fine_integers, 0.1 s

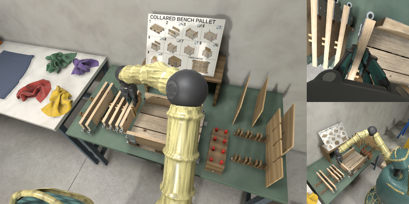R 753 -36 194, 0 -1 -100, -32 -95 1, 18. Base. Camera 87 -257 1062, 60 9 -79, 1 -99 -11
75312,-3559,19383,30905,-5148,58,1768,0,0,0

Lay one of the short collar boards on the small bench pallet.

75271,-3606,17972,30949,-5141,-58,0,-4,0,0
